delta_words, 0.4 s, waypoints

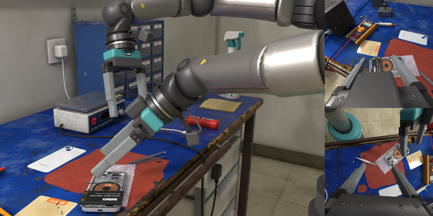R -72 234 754, 14 93 -35, -71 -15 -69, 80. L -107 278 592, -72 69 1, 1 1 100, 80. Camera 367, 0 29 96, 100 -1 0

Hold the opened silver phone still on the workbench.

R left 18 down 43 near 45 tipnear 5 cw 23 tipright 7 L right 0 tipaway 0
